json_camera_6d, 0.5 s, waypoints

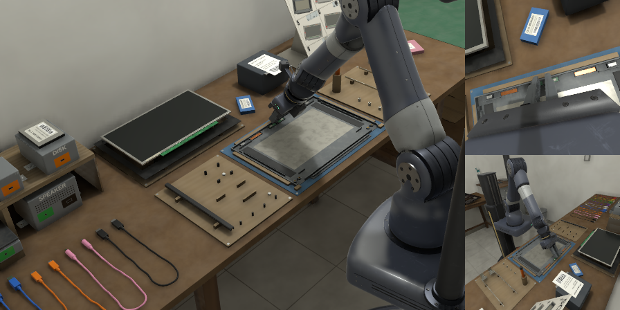R 123 -109 1760, -34 42 84, 72 -46 52, 13. Camera 1816, -7 -79 -60
{"arm": {"position": [0.123, -0.109, 1.760], "rotation": [-0.606, -0.781, 0.148, 0.720, -0.461, 0.518], "gripper": 0.013}}

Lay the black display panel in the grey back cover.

{"arm": {"position": [0.126, -0.120, 1.728], "rotation": [-0.606, -0.781, 0.148, 0.720, -0.461, 0.518], "gripper": 0.028}}
